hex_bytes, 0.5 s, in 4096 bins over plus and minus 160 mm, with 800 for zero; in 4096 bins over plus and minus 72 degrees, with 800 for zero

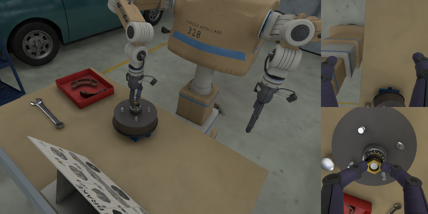R -61 582 700, 0 100 0, -32 0 -95, 18, tips 0 -18 146, 0 17 146. L 379 487 546, -1 100 1, -48 0 -88, 126, tips 0 75 146, 0 -74 146. Base. Camera 744, 5 65 76, 100 -8 0

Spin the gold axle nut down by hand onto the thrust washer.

80B8038018057FE94CF898007D1814800849825800800800800800800000800800800800800800800800800
